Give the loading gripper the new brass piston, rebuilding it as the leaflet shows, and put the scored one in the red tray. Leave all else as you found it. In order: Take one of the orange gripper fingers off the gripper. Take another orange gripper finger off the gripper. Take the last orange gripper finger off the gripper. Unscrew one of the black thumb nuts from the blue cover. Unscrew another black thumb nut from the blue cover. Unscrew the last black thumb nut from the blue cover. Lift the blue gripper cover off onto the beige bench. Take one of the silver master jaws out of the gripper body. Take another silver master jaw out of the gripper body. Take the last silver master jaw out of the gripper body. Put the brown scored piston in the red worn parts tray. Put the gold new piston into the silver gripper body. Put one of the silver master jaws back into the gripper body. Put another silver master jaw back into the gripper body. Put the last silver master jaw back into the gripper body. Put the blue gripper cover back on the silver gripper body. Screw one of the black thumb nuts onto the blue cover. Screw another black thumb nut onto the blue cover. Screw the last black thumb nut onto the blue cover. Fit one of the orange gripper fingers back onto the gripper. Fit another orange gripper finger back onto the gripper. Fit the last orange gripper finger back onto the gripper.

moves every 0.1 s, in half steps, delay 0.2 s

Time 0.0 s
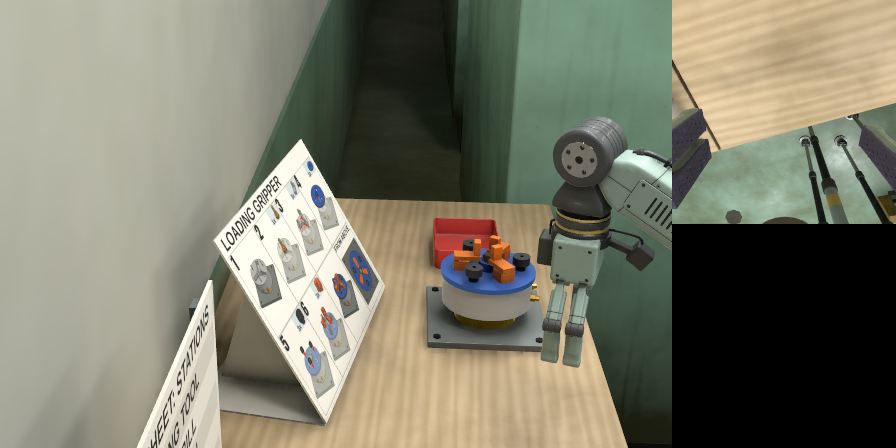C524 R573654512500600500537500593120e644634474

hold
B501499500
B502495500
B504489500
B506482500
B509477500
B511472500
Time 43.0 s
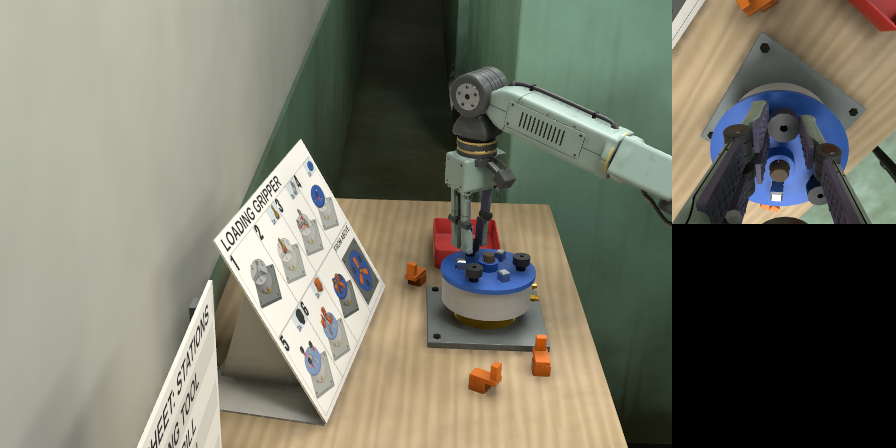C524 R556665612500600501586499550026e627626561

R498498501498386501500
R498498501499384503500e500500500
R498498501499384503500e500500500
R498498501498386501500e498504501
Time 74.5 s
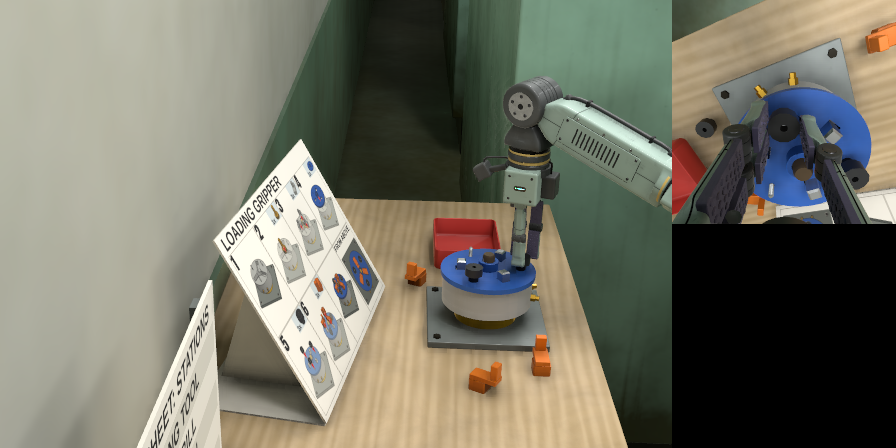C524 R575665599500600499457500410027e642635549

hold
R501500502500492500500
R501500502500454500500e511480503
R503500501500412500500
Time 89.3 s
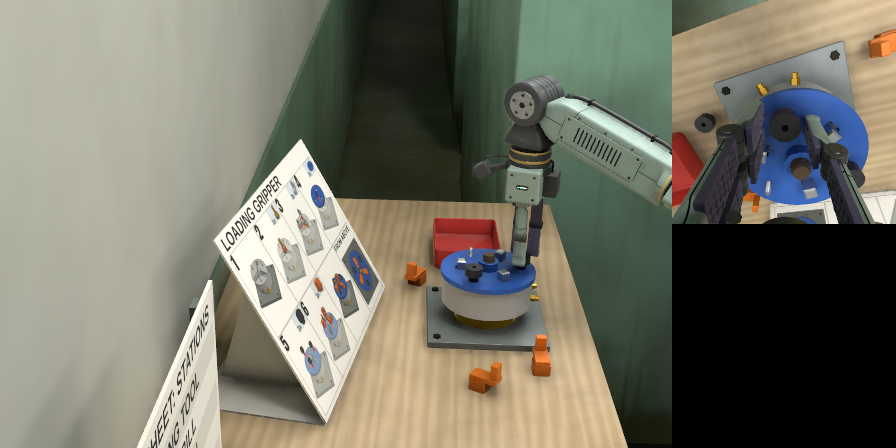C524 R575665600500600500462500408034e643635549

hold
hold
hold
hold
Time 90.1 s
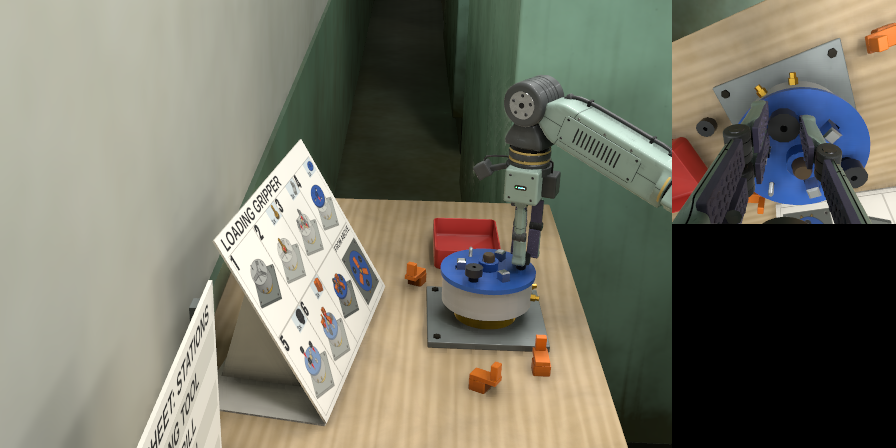C524 R575665599500600500457500410026e642635549

R501500502500454500500e511480503
R501500502500412500500e521458508
R501500502500390500500e526450511
R501500502500386500500
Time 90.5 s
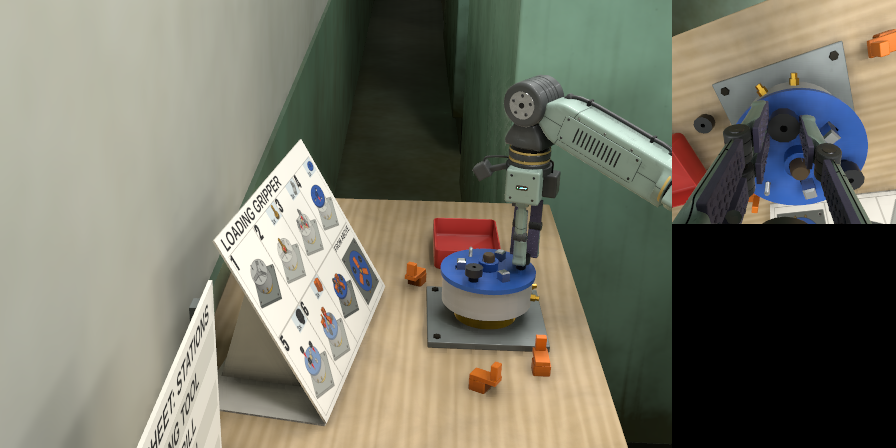C524 R575665599500600500468500405026e643634549

R501500502500386500500e510482505
R501500502500384500500e500500500
R501500502500386500500e500498500
R501500502500384500500e497502499
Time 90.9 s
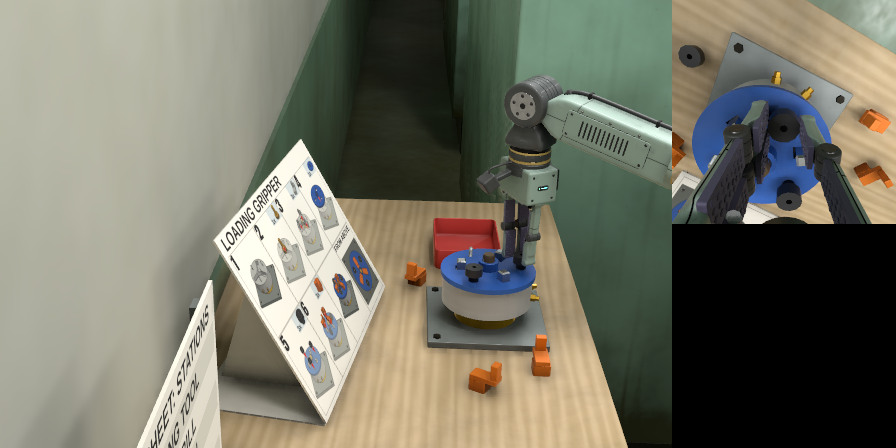C524 R575665599500600500546500411026e647626551

R501500502500384500500e500500500
R501498502500384500500e498502501
R501498502498384501500e496502501
R501498502498386501500e500500500
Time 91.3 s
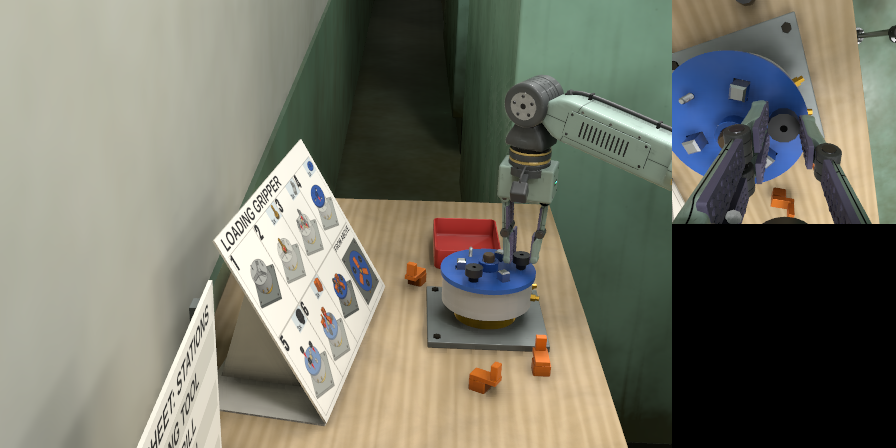C524 R575665599500600501593500463026e647626551

R501498502500386500500e499504498
R501498502500384500500e501496502
R501498502500384500500e501496502
R500498500500386500500e503496501
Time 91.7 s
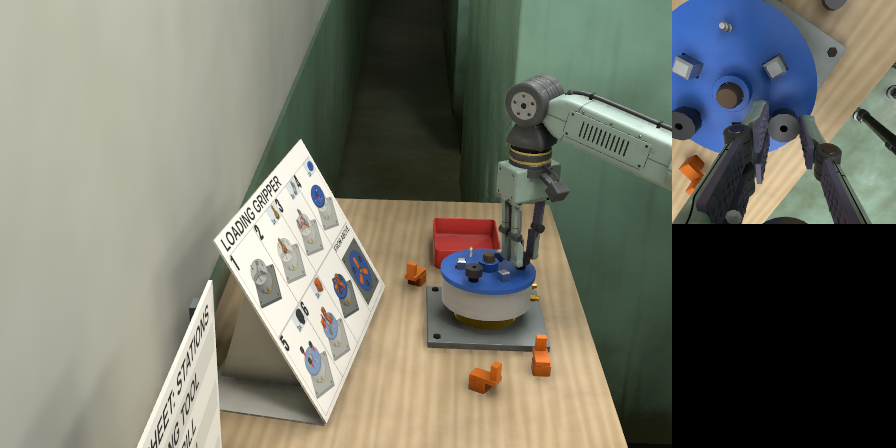C524 R575665599500600500585500552026e647626551

R500498500500384500500e500498500
R500498500498382501500e497502499
R501498502498382501500e498500501
R501498502498384501500e498500501
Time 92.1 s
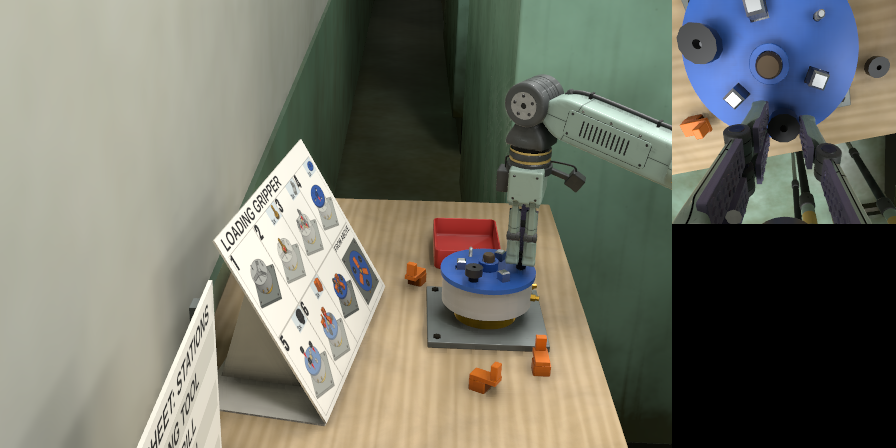C524 R575665599500600500520500598026e648626551

R500498500498386501500e499498503
R500498500498386501500e499496503
R500496500498384501500e498500501
R500496500500382500500e498498501
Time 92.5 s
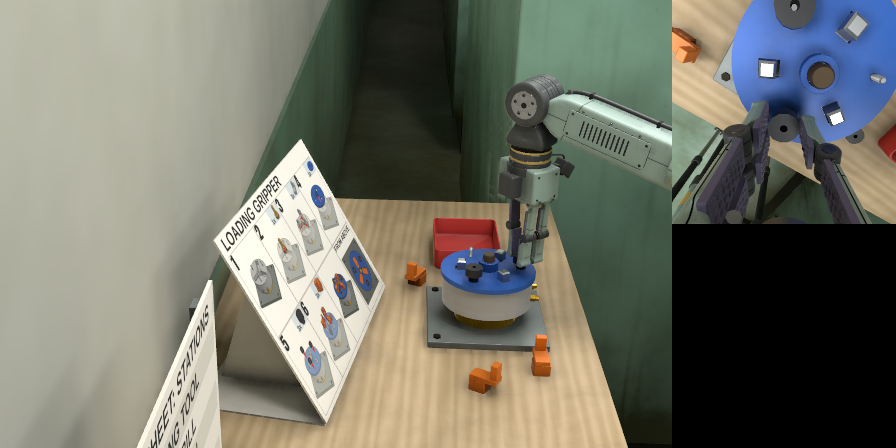C524 R575665599500600500441500581026e647626551

R501496502500384500500e496500501
R501496502500386500500e499496503
R501496502500384500500e499496503
R501496502500390500500e498498501
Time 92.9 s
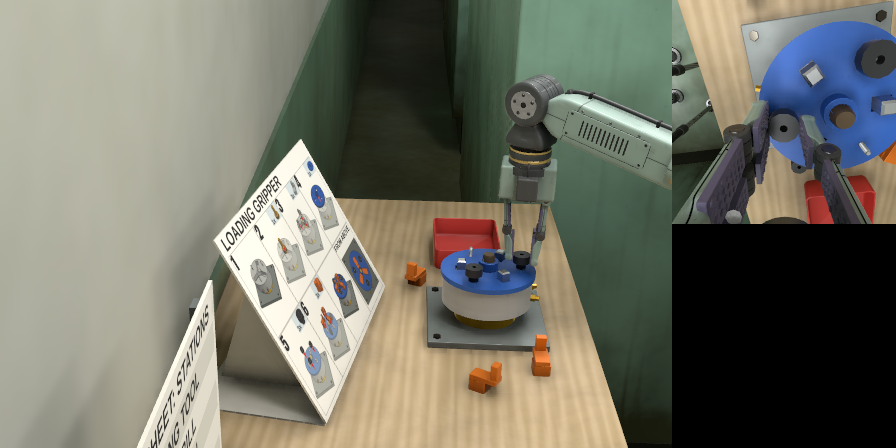C524 R575665599500600500401500512026e647626551

R501496502500430500500
R501496502500472500500
hold
hold
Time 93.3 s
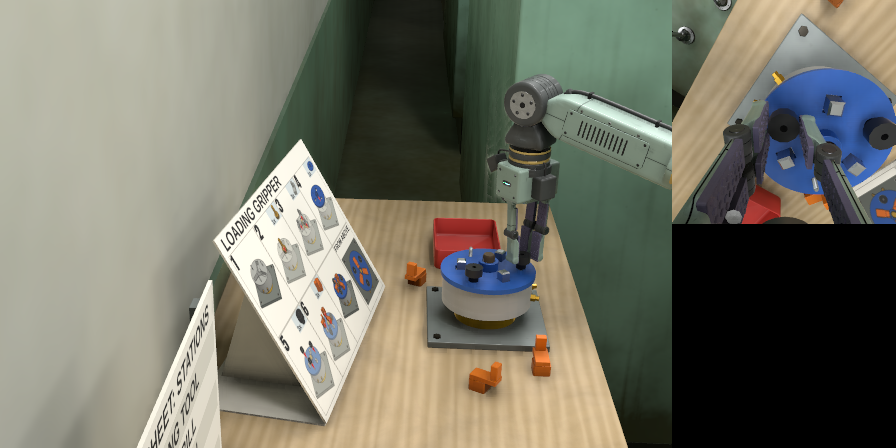C524 R575665599500600500415500447026e647626551

R501496502500502500514
R501496502500502500508
hold
hold
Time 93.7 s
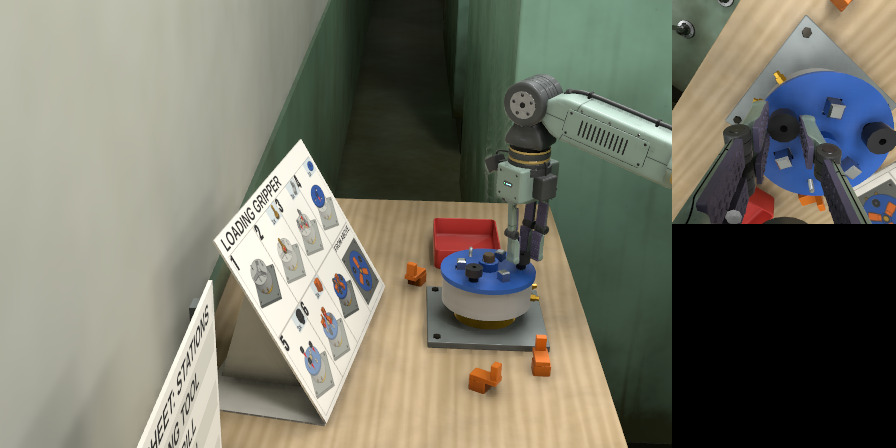C524 R575665599500600500418500443026e647626551

R499502498500508500500
R500502500500546500500
R500500500500588500500
R500500500500608500500e492522494
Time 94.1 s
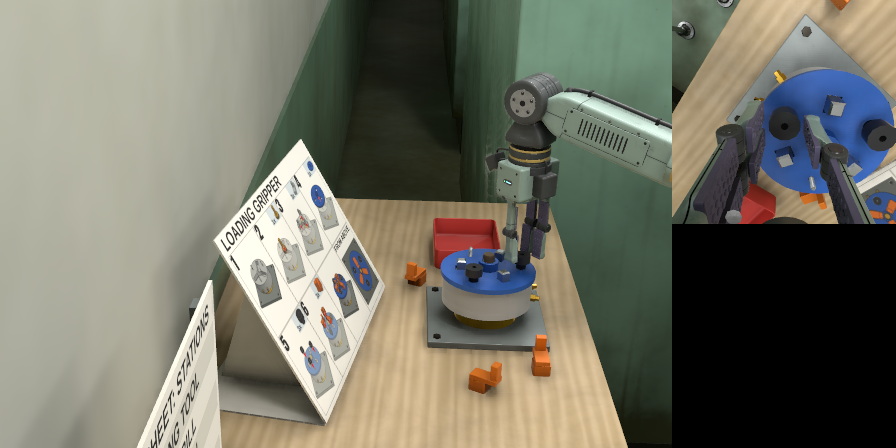C524 R575664600500600500417500445034e647626551

R500502500500614500500e500502500
R502500499499614498500e503494501
R500500500499616498500e496506499
R500500500500616500500e497506499
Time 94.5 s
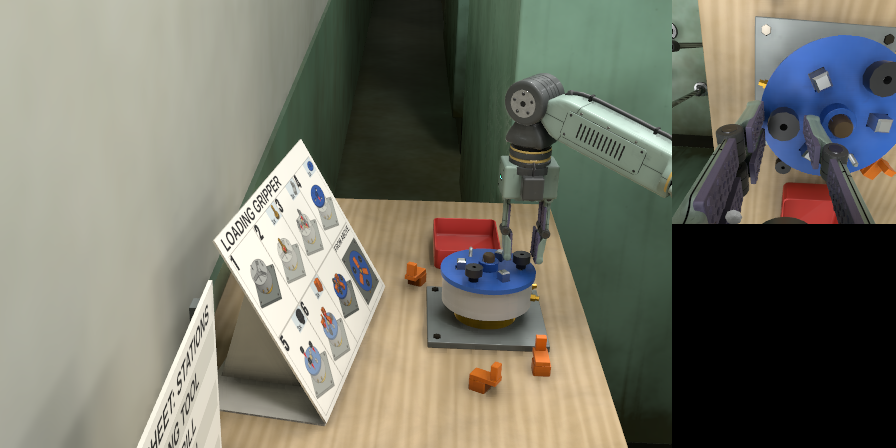C524 R575664600500600500401500511034e645630550

R500500500500616500500e502500499
R500500500500614500500e502500499
R500500500500616500500e504494501
R500502500502614499500e497506499
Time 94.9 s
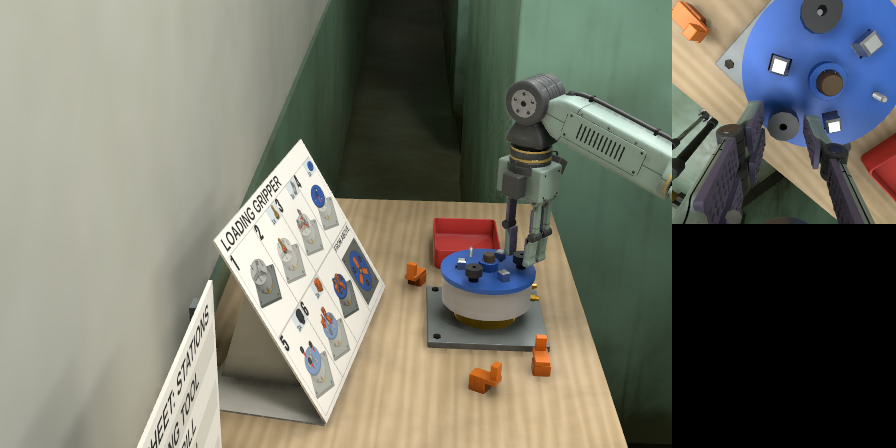C524 R575664600499600500441500581034e645631550

R500500500499614498500e500500500
R500500500499616498500e497506499
R500500500500616500500e501496502
R500500500502616499500e504494501
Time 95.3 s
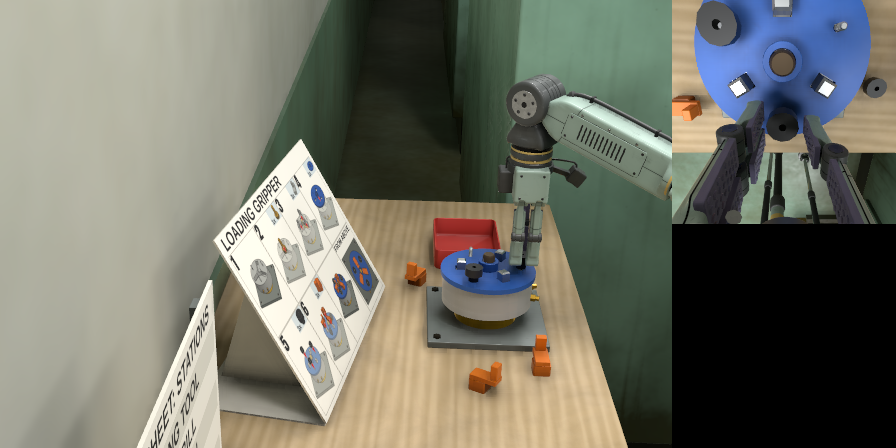C524 R575664600499600501508499600034e645631550

R499500498500614500500e500498500
R500500500500616500500e503494501
R500502500500616500500e496506499
R500500500500614500500e498502501
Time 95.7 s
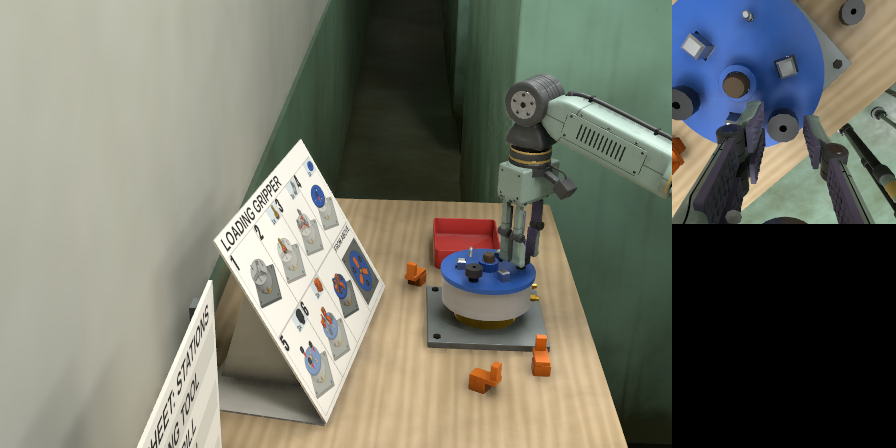C524 R575664599500600501584500554034e645631550

R500500500500616500500e497504499
R500500500500614500500e501496502
R500500500500616500500e501494502
R500500500500614500500e498500501
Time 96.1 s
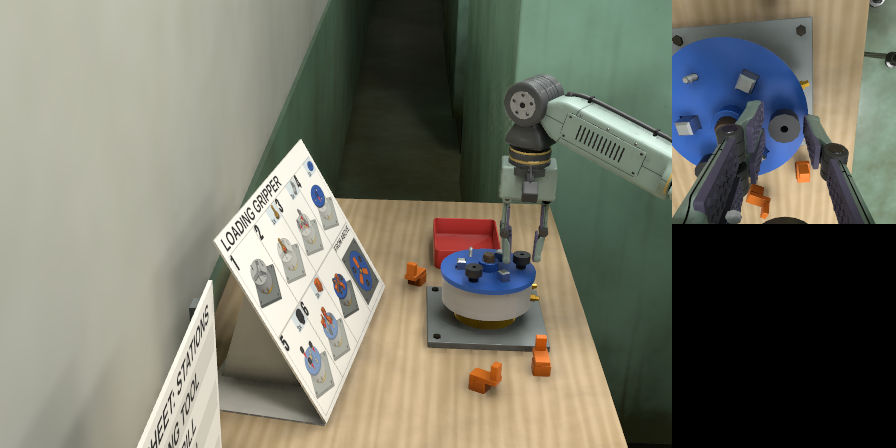C524 R575664599500600500597500475034e645631550

R500500500500616500500e498500501
R500502500500618500500e496506499
R500500500500614500500e501496502
R500500500499614498500e496506499
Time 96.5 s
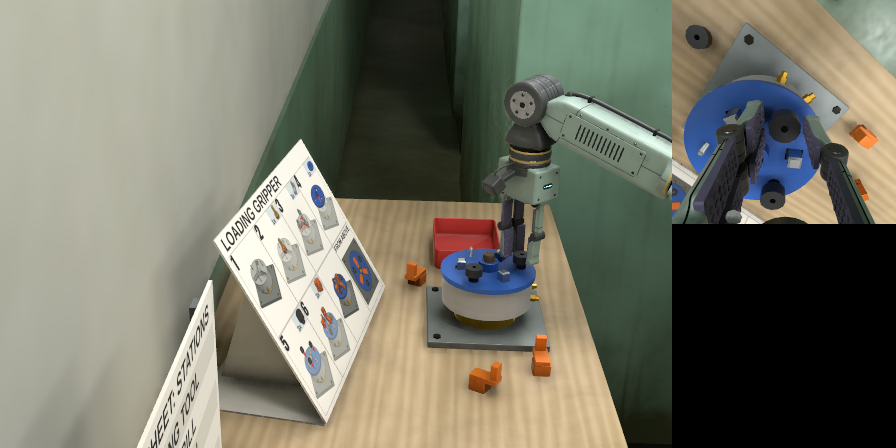C524 R575665600500600500546500411034e645631550

R500500500499608498500e487520498
R500500500502570499500
hold
R500500500500504500500
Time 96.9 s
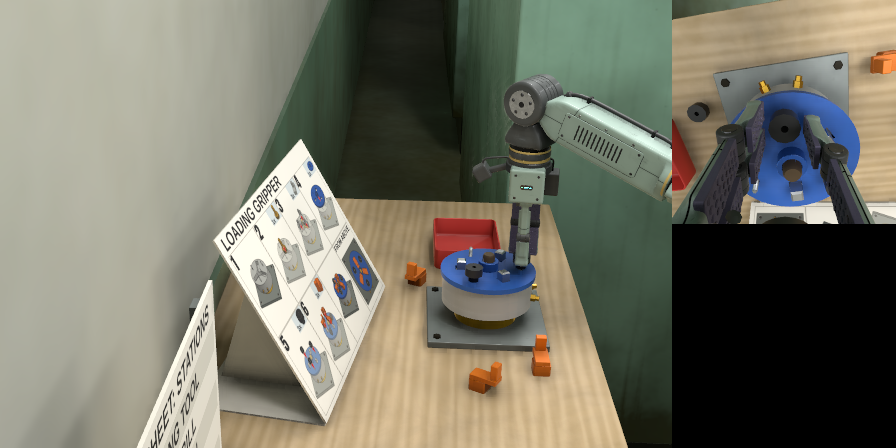C524 R575665599501600499477500403034e643633550

R500500500498500501483
hold
R500500500
hold
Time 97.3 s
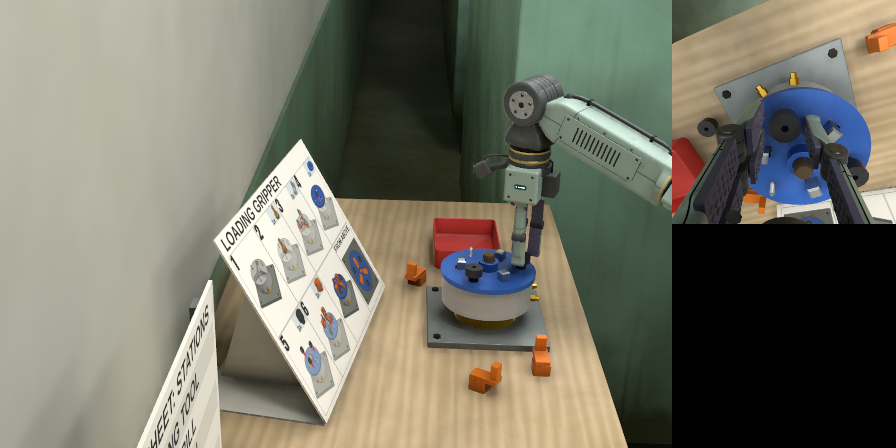C524 R575665599500600500457500410033e643634549

hold
hold
hold
hold
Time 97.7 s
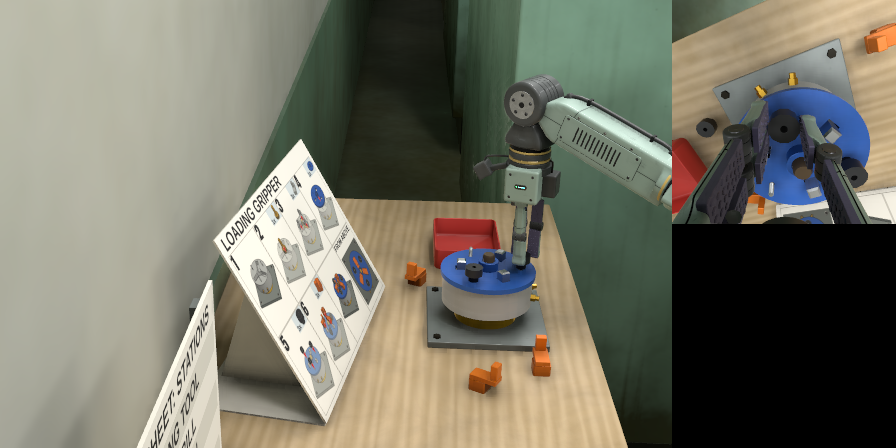C524 R575665599500600499457499410026e643634549

R501500502502492499500
R501500502502458499500e509482503
R501500502500420500500
R501498502500396500500e524456509
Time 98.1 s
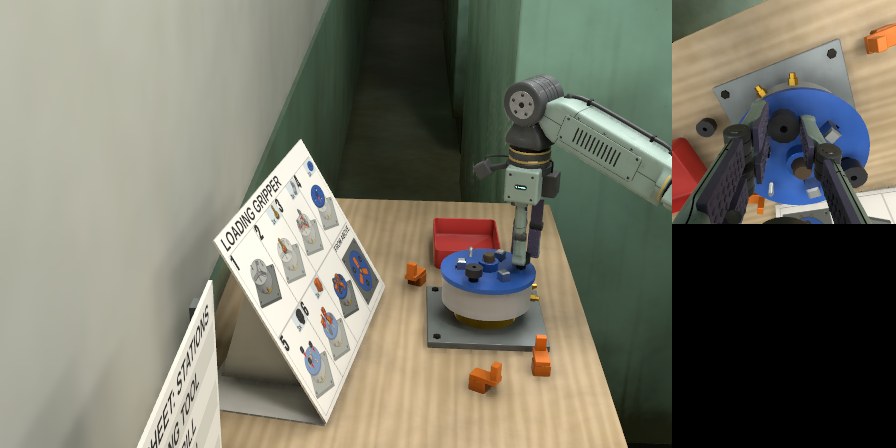C524 R575665599500600499457499410026e643634549

R501498502500392500500
R501498502500394500500e512480505
R501498502500396500500e504492501
R501498502500392500500e501502497
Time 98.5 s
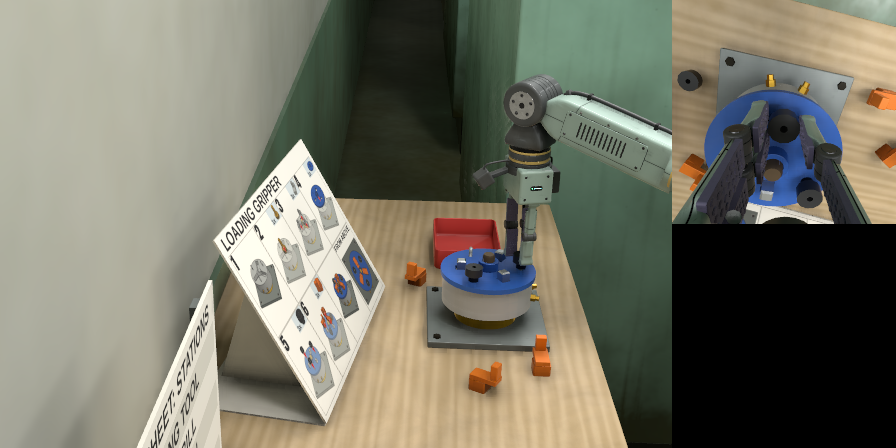C524 R575665599501600500513500401026e647627551

R501498502500392500500e502500499
R501498502498394501500e500500500
R501498502498392501500e498500501
R500498500498394501500e500500500
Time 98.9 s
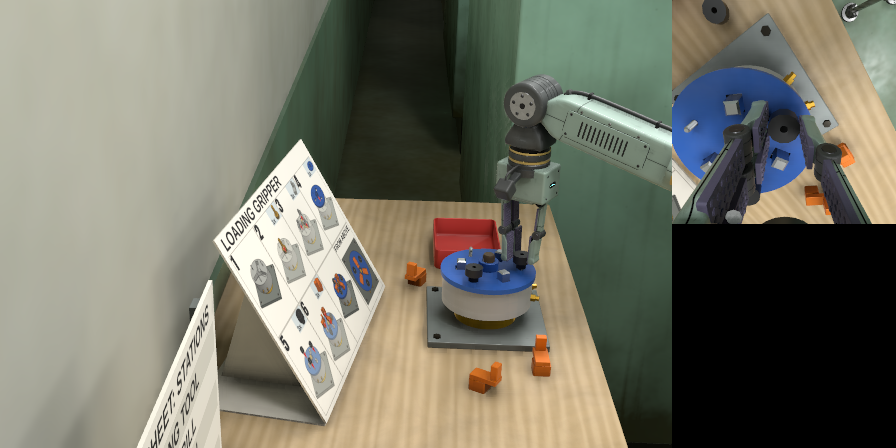C524 R575665599501600501583500444026e647626551

R500498500500394500500e500502500
R500496500500394500500e503496501
R501496502500392500500e499502498
R501496502498394501500e500498500
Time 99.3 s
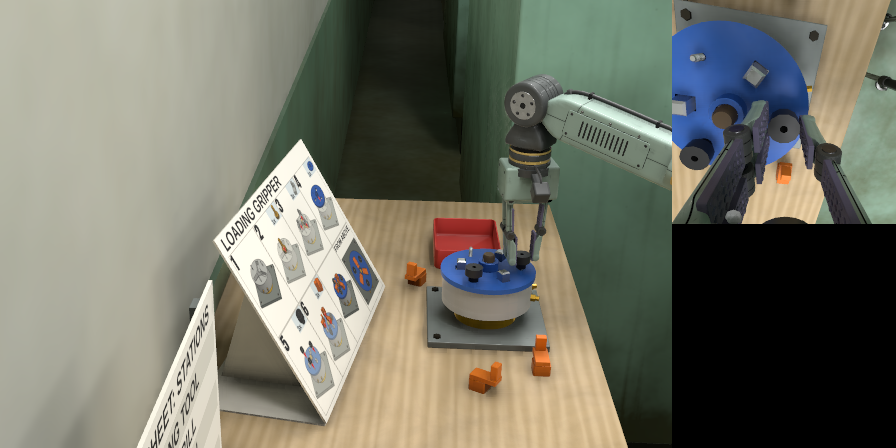C524 R575665599500600501599500516026e647626551

R501496502498392501500e500500500
R500496500498392501500e503494501
R500496500499394503500e500500500
R500496500498392501500e504498499
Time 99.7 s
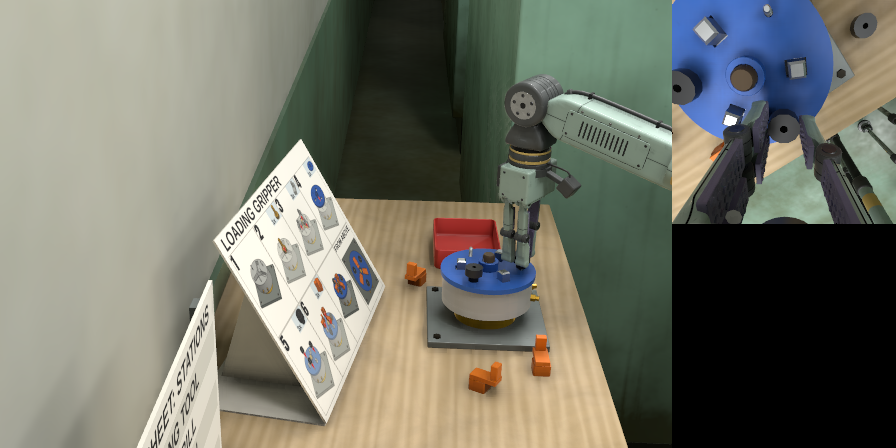C524 R575665599500600500567500574026e647626551

R501496502498394501500e501496502
R501496502498394501500e498500501
R501496502498400501500e498498501
R500496500500436500500
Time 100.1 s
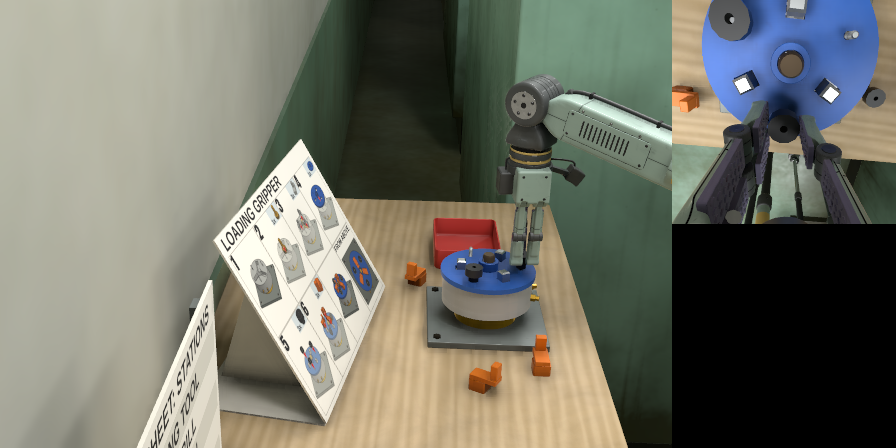C524 R575665599500600500498500600026e648626551

hold
hold
R500500500500500500500
hold
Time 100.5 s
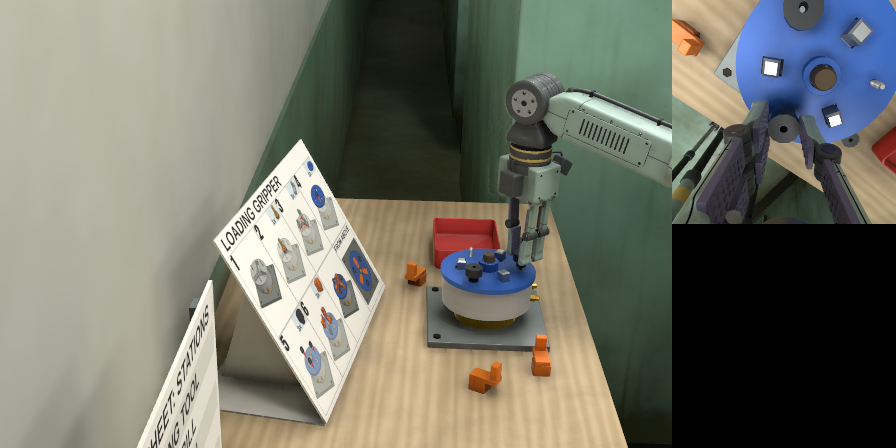C524 R575664600499600500444500583026e647626551

R500498500
R500488500e494502502
R500476500e490506501
R500470500
R502472499
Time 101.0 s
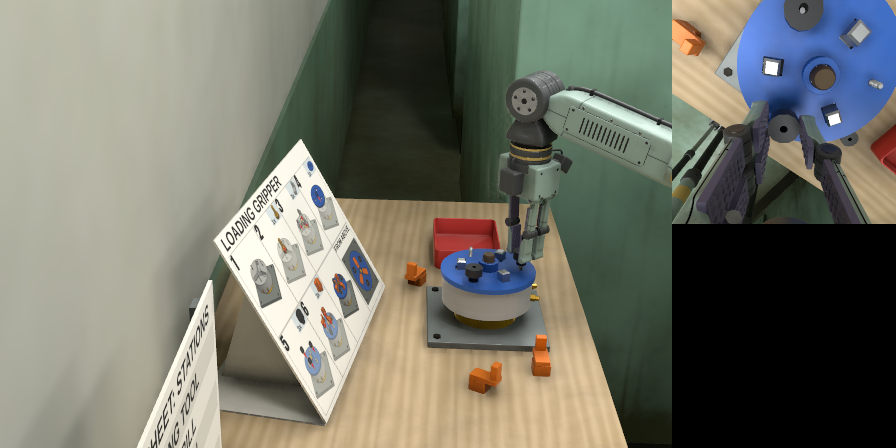C524 R575662599499600500444500583026e647626551

R500482500
R500494500
R500500500
hold
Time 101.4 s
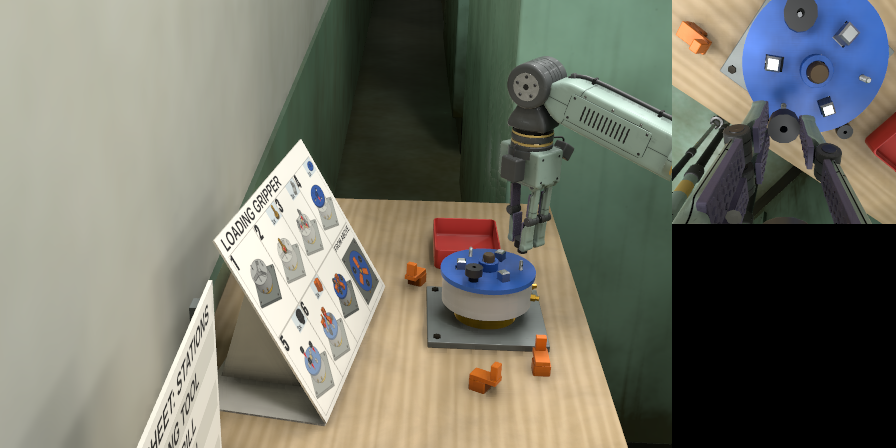C524 R575658600499600500444500583026e646625552

R499498498500502500500
R496490489500508500500
R493484477500518500500
R486478462500530500500
R480480450500538500500
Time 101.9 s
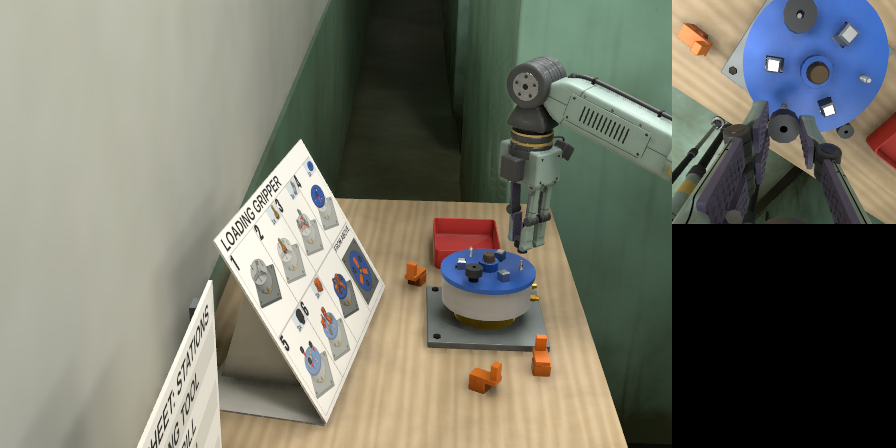C524 R574657599499600500446500584026e646625552

R477486442500540500500e497506499
R479496440500540500500e509490501
R479504440498540501500e508494499
R480514443498540501500e501510496
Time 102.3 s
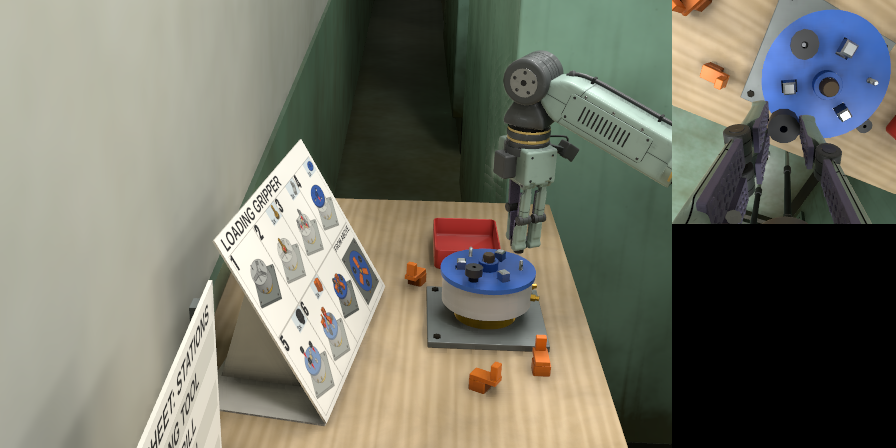C524 R571653589500600501467499595026e645628551

R479528448500542500500e506510494
R482538451500542500500e508508493
R485544459498540501500e505520490
R489554466498540501500e504532486
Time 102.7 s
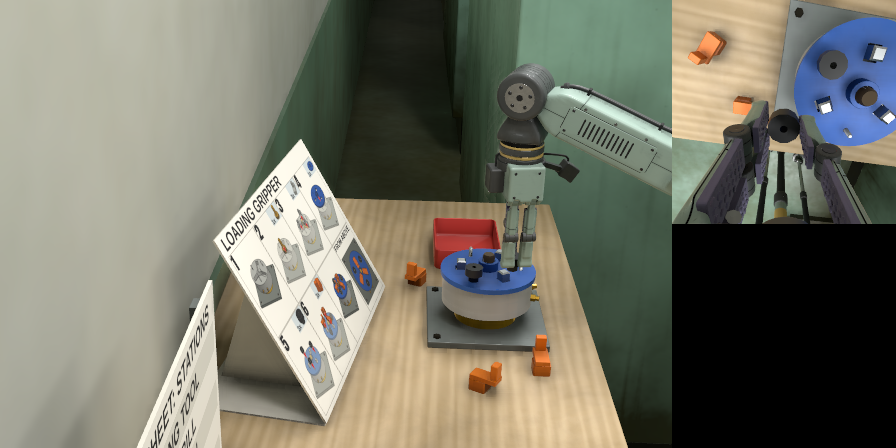C524 R566656577500600501496499600026e646628551

R490558476500540500500e510518491
R494562481500542500500e512514492
R496560487501542502500e509526489
R497562490501540502500e504538486
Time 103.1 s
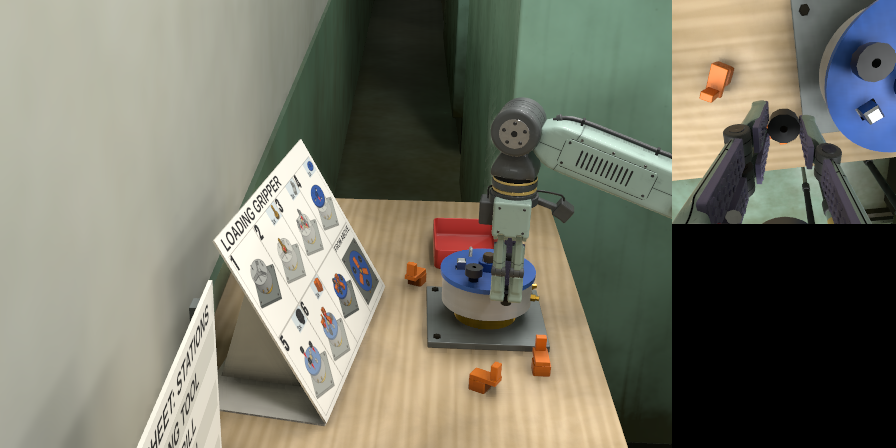C524 R564667570500600500525500597026e647633548

R498564494500538500500e505536488
R499564496500534500500
R499554498500520500500
R500540500
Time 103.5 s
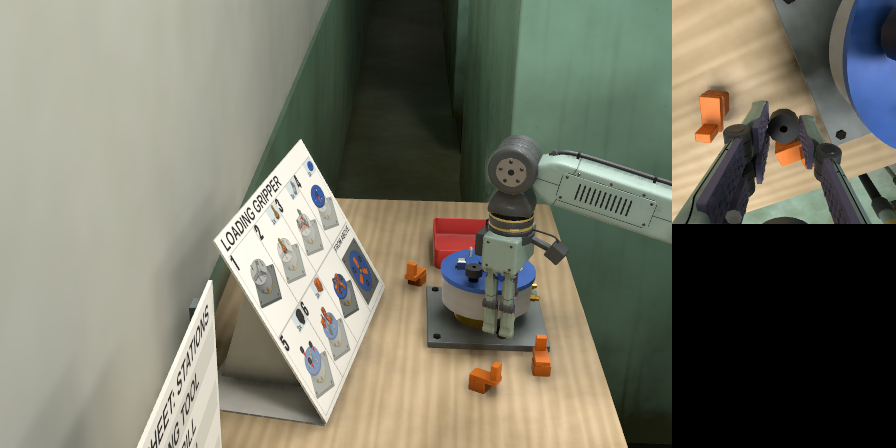C524 R563678568499600501549500587026e648639546

R501526502
R500514500500500500515
R500504500500500500510
hold
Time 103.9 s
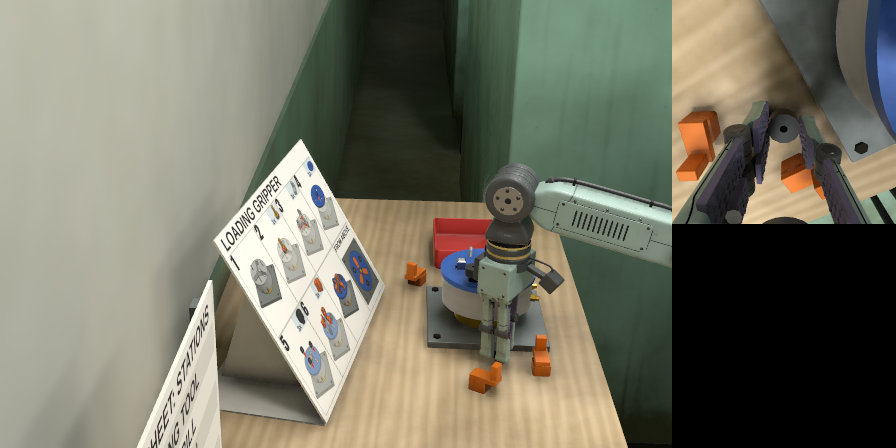C524 R563689568500600500559500581026e649644545

hold
hold
hold
R500486500
R500470500500504500500
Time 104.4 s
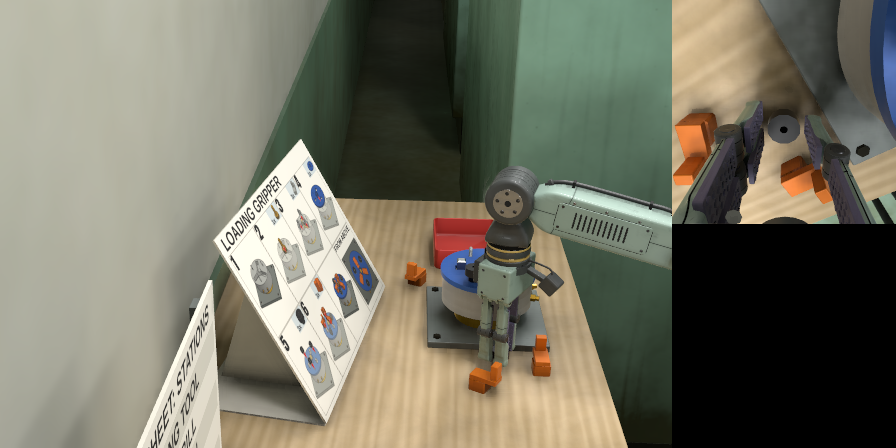C524 R563690568500600500559500581036e649645545

R498454501500518500503
R499450503500532500500e496472508
R499450503500538500500e500452513
R499448504500540500495e500448515
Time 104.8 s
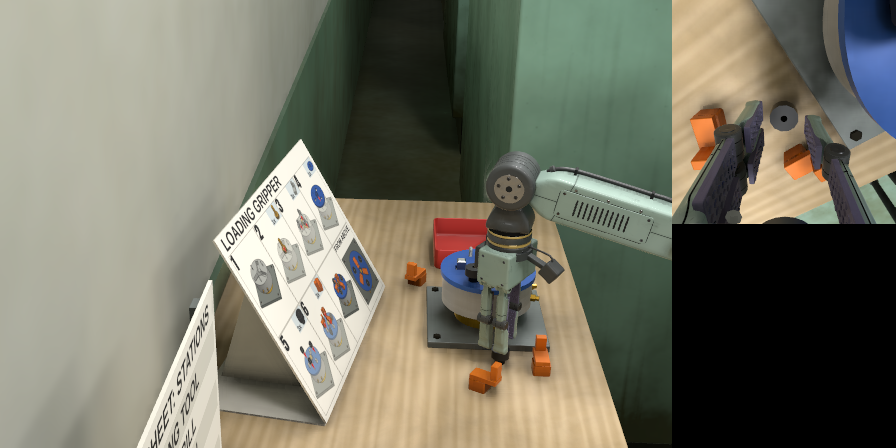C524 R563683568500600501566500575037e648643545

R497446505500542500500e493464513
R496448508500542500500e488480510
R495450512500540500500e485484511
R495450516500540500500e483484512
